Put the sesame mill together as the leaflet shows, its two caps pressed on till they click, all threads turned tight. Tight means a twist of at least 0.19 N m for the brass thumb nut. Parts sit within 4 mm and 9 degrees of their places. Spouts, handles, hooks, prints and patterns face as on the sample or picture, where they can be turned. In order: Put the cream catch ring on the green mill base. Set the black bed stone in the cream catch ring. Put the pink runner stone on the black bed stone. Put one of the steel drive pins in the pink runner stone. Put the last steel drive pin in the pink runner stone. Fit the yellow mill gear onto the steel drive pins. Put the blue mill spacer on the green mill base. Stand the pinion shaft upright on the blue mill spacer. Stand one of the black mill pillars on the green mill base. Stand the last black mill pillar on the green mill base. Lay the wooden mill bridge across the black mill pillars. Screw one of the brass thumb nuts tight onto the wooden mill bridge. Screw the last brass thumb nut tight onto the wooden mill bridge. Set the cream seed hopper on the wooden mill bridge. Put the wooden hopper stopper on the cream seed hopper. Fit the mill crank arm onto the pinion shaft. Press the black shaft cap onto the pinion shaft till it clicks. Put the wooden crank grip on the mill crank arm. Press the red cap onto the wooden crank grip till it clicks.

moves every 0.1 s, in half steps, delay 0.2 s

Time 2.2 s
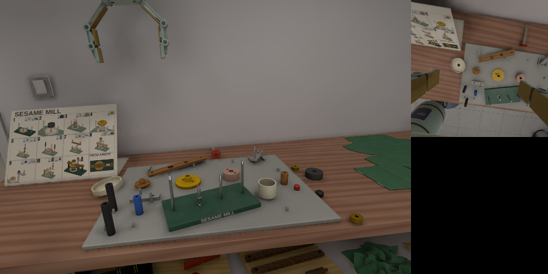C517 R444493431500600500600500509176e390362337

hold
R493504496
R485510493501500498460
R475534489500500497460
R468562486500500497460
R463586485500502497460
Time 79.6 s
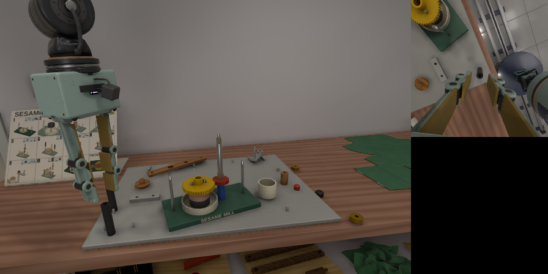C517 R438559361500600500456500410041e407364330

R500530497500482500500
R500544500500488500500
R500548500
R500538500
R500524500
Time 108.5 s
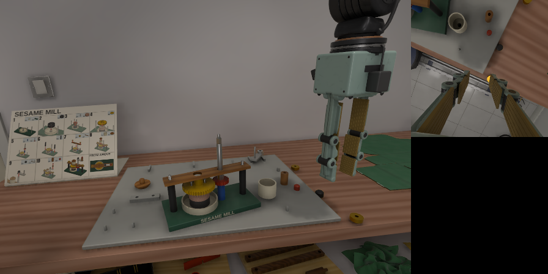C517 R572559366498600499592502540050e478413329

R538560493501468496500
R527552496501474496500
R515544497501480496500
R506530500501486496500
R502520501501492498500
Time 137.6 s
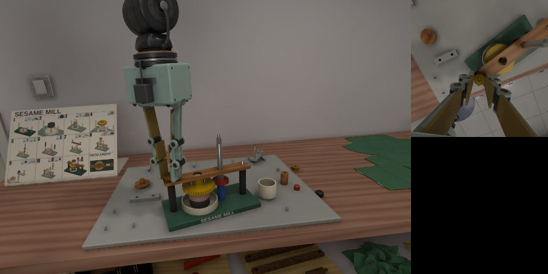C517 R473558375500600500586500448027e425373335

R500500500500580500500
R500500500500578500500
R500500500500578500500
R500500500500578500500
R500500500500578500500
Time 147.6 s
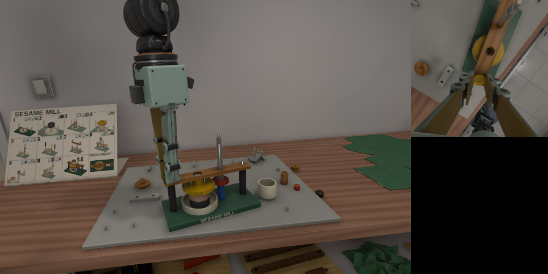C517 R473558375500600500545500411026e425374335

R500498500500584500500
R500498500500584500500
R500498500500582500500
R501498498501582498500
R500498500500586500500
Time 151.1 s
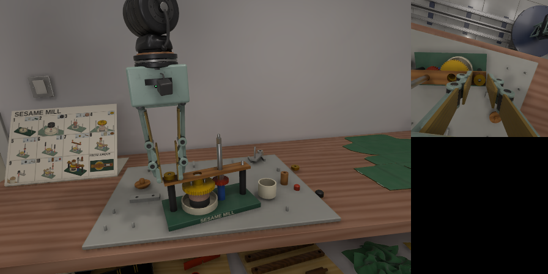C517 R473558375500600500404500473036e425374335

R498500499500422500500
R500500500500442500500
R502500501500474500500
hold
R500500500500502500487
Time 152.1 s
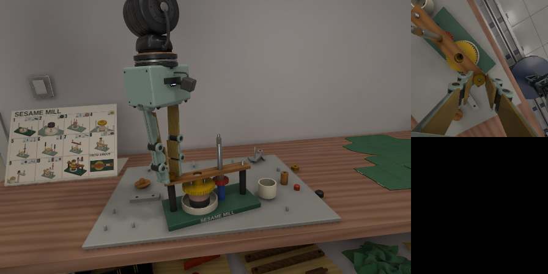C517 R473558375500600500445500417028e425374335

R498500499500500500495
R500500497500522500500
R500500497500554500500
R498500499500558500500
R498498499500532500500
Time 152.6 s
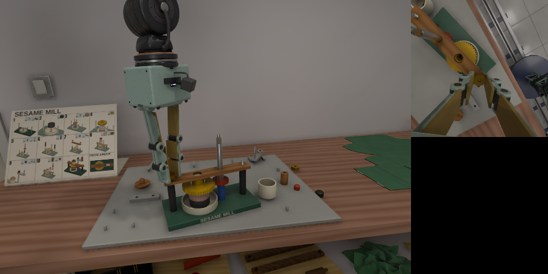C517 R473558375500600500441500419027e425374335

hold
hold
R501498498500534500500
R501498498500564500500
R500498500500548500500
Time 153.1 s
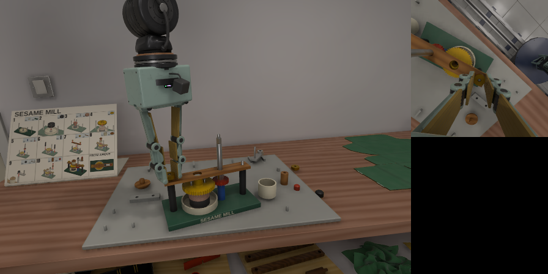C517 R473559375500600501422500437026e425374335

R500498500499522502500
R500498500
R500498500500504500500
hold
hold
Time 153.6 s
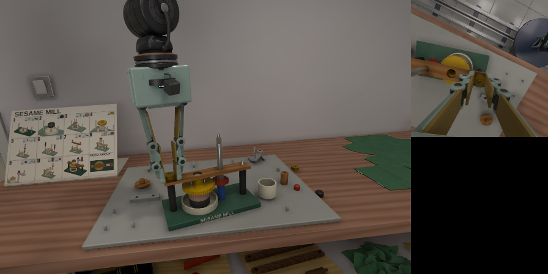C517 R473559375500600500407500463026e425374335

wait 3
R498496499
hold
hold
R500496500500520500500
R500496500500536500500
R500496500500528500500
hold
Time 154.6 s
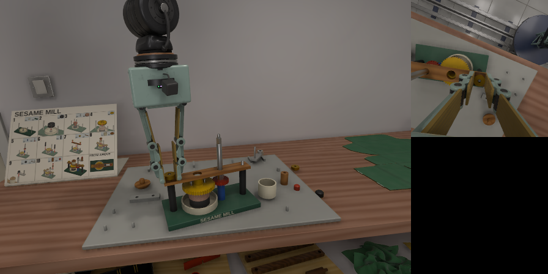C517 R473559375500600500404500471026e425374335

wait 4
R500494500
hold
hold
R500494500500522500500
R500494500500536500500
R500494500500528500500
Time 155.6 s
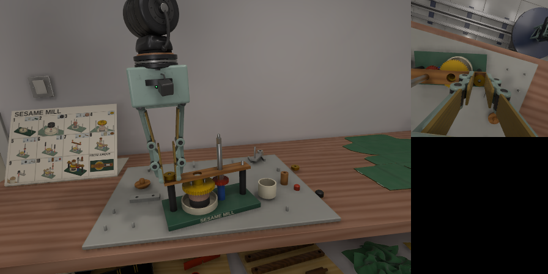C517 R473558375500600500402500480026e425374335

hold
hold
R500494500500536500500
R500494500500564500500
R502494501501550498500
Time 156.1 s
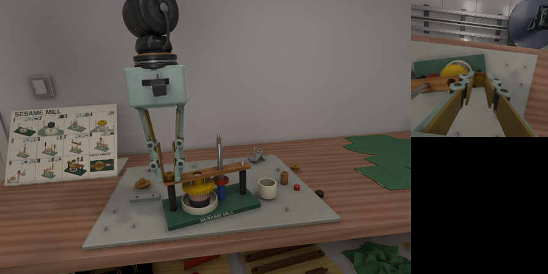C517 R473558375500600500400500498026e425374335

hold
hold
R503494500500502500500
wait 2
R502494501501500498504
R500494500501502498500
R500494500500508500500
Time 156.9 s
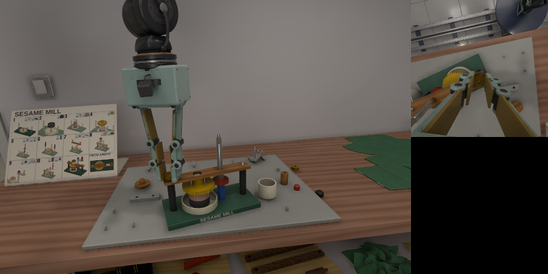C517 R473558375500600500404500526025e425374335

R500494500500514500500
R500494500500514500500
hold
hold
R501494498500506500512
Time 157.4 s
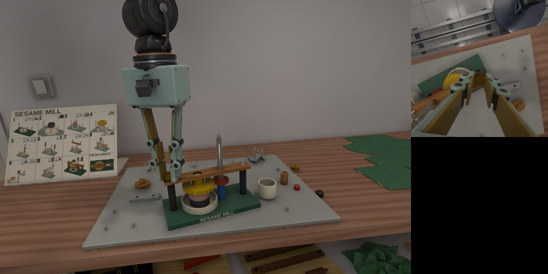C517 R473558375500600500405500531024e425374335

hold
hold
hold
R499500502
R500490500
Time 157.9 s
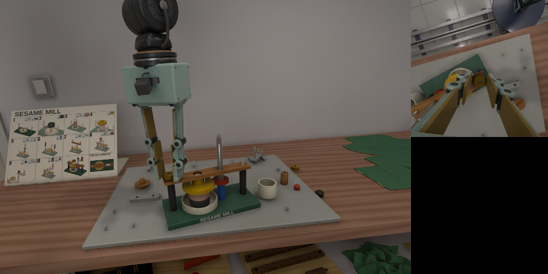C517 R473557375500600500406500533037e424373335

R500474500500498500500
R500452500500492500500
R503436503500484500500
R515426507500474500500
R530428517500468500513
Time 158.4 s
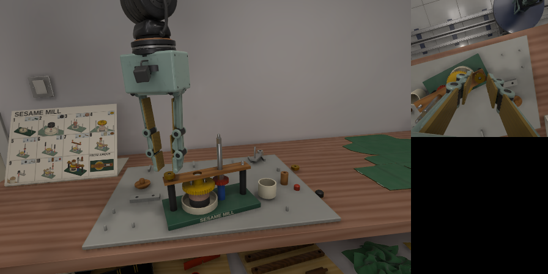C517 R473550375500600500404500529037e421370332

R543438526499466502500
R555448534499464502500
R564462539500464500500
R570474541500464500500
R573486544500464500500
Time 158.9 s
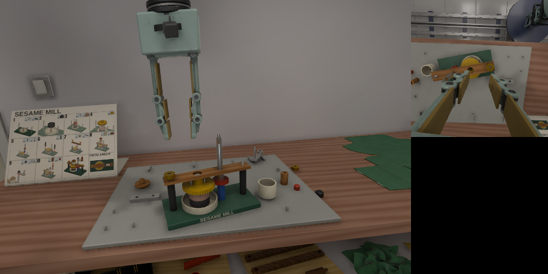C517 R484533381500600500400500499050e416367327

R575496545501464498500
R576500544503464497500
R576504544503464497500
R576510544501464498500
R573514544501464498500
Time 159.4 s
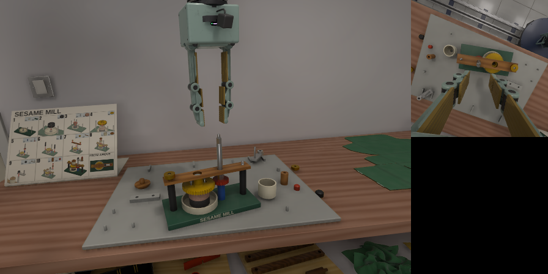C517 R503529392499600500406499465050e427374334

R573518544503464497500
R572520542504464495500
R572524542503466497500
R572526542501466496500
R572530542501464496500
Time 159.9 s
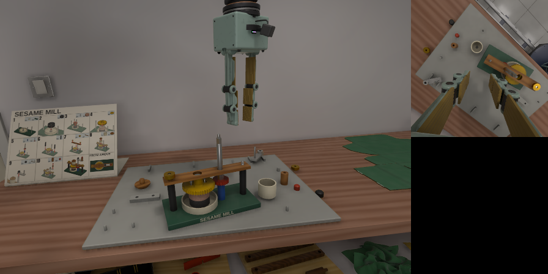C517 R523533404498600500424498435050e442387343

R570530541503464497500
R568534540503464497500
R568538540504464495500
R566540540504466495500
R567542539503466497500
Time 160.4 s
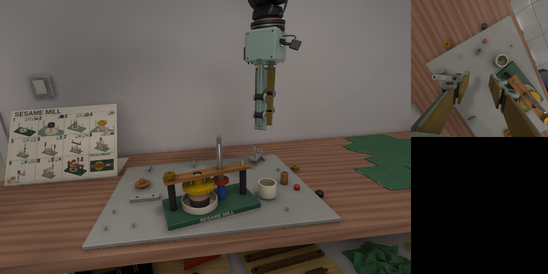C517 R542541415498600499450498414050e456404352

R565546537503464497500
R564548536503464497500
R561550536504464495500
R558556536504464495500
R554560533503466497500
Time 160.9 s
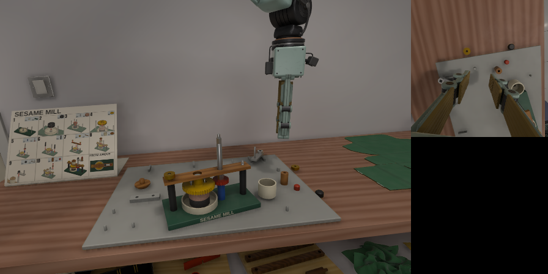C517 R560552425498600499481499402050e470425360

R552564531503466497500
R543566526503468497500
R533564520503470497500
R521556515501476496500
R513544509501482496500
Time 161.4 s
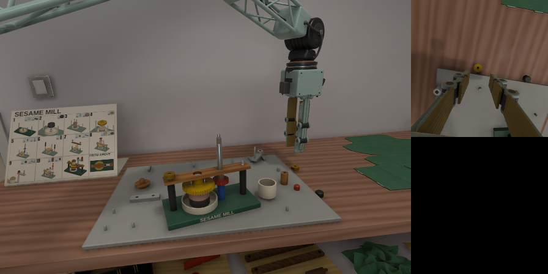C517 R573568433498600499514500401050e481451367

R506530505503486497500
R503522503503490497500
R500512500
R500504500
hold
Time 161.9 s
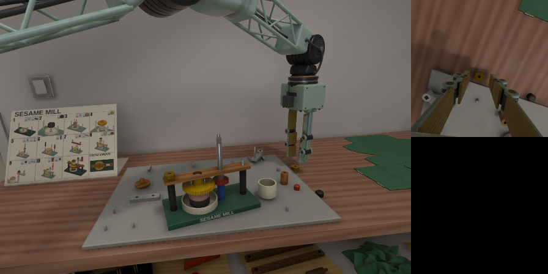C517 R576578435499600500528500404050e484460369

hold
hold
hold
R499502502
R499504502
hold
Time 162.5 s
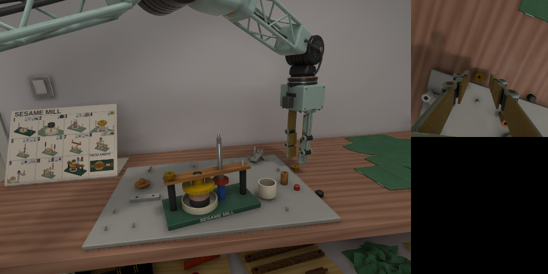C517 R576578435500600500528500404050e484459369

hold
hold
R500508500
R501520498
R501532498
R500534500
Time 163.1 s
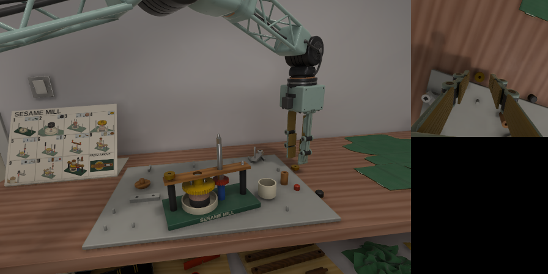C517 R576579435500600500528500404050e484460369

R500526500
R500518500
hold
R500502500500500500474
hold
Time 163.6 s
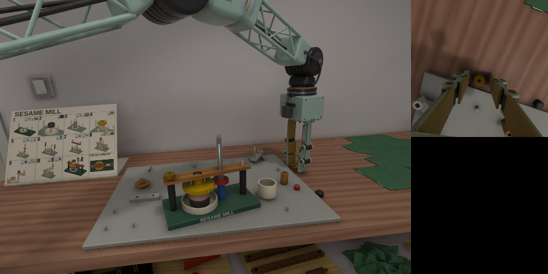C517 R576586435500600500528500404050e485464370

hold
hold
hold
hold
R500498500500500500496
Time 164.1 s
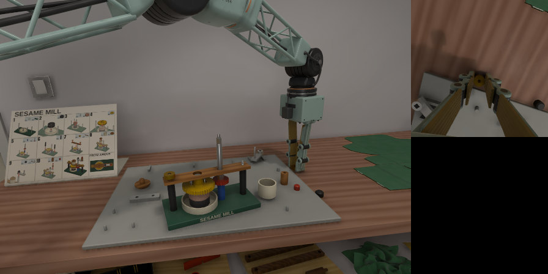C517 R576586435500600500528500404026e485464370

R500488500
R498476499500498500500
R496462499500484500500
R491456495500466500500
R483454486500452500500
R474458478499442502500
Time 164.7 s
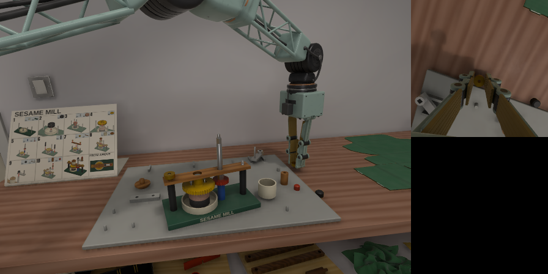C517 R575582434500600500533500405026e484460369

R467460474499438502500
R464464472499436502500
R462468470499436502500
R461470469497438503500
R459472468497438503500
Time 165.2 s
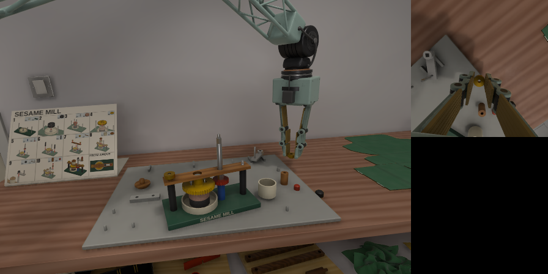C517 R568571429501600501577500436026e478442365

R458474467497436503500
R458476467497436503500
R459478468497438503500
R459478468497438503500
R458478467499436502500
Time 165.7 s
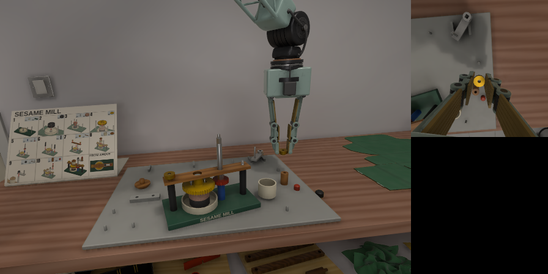C517 R557564420501600501600499492026e471425359

R458480467499436502500
R456482465499436502500
R456482465497436503500
R456480465497436503500
R458482467497438503500
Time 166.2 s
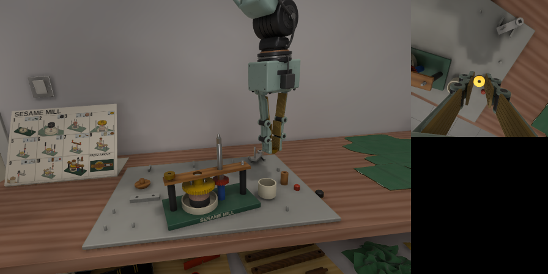C517 R545559411501600501586499551026e463411353

R457484464497438503500
R459484465499436502500
R456486465499436502500
R456486465499436502500
R456486465497438503500
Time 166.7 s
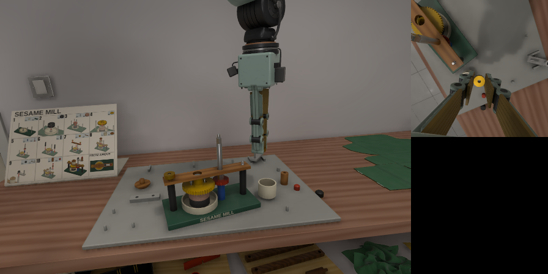C517 R533554401501600501541499591026e455399347

R458486467497438503500
R459488468499440502500
R464492472499448502500
R471492475499458502500
R480498483497470503500
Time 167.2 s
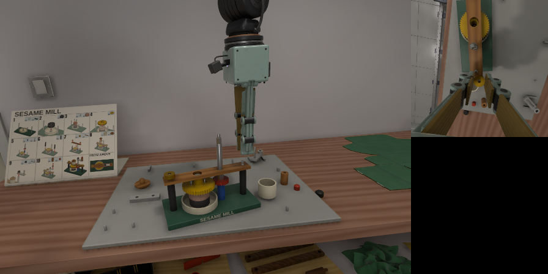C517 R521551392501600501483500598026e447389341

R488500490497482503500
hold
hold
R500498500500500500500
hold
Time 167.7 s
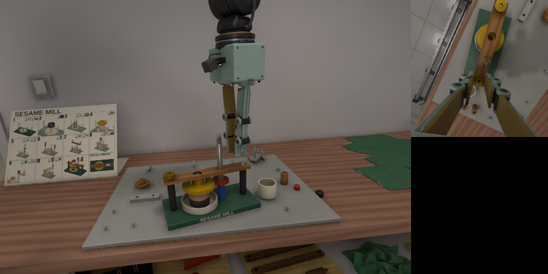C517 R516550388500600500459500591026e444386339

hold
R509508505501500498500
R515514510
R515520510
R509522505
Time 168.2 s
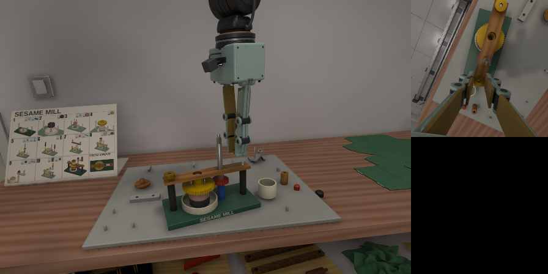C517 R517550388500600500459500591026e444387339

R504522501
R502518501
R500512500
R500510500
R498506499
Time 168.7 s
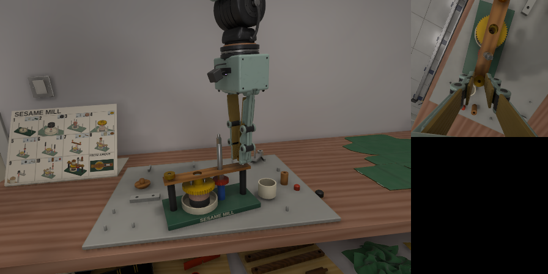C517 R519556390500600500459500591026e448390341

hold
R500502500
hold
R500502500500506500500
R499502502500534500500
R499502502500564500500
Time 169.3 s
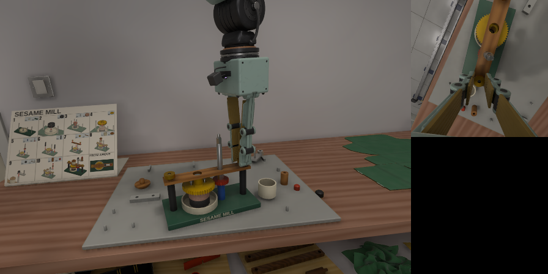C517 R519557390500600500459500591025e448391341

R499502504500578500500
R500502503500578500500
R500502503502578501500
R500502503502580501500
R500502503500580500500
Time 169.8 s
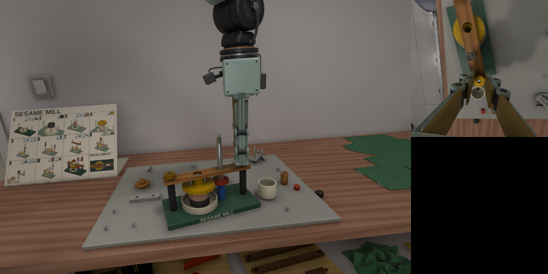C517 R519557390501600500513500599025e448391342

R500502503500580500500
R502502501502578501500
R502502501502578501500
R502502501500580500500
R502502501500580500500
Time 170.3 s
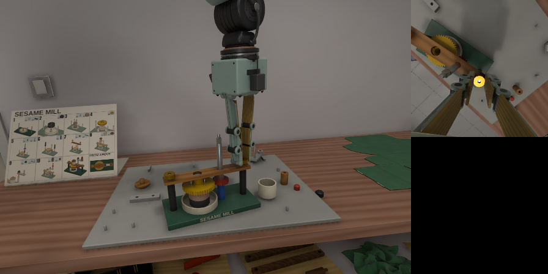C517 R520557391500600500578500563025e449391342

R503502500500578500500
R503502500500580500500
R503502500501580498500
R501502498503578500500
R501502498502578501500
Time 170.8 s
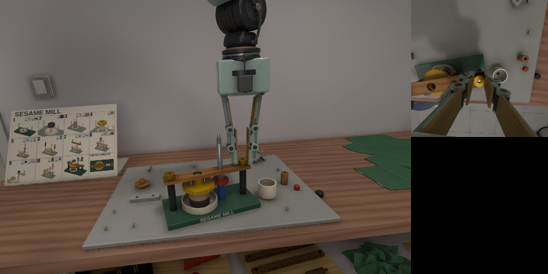C517 R520557391500600500600500491025e449392343

R501502498500580500500
R501502498500580500500
R501502498502580501500
R500502497502580501500
R500502497502578501500
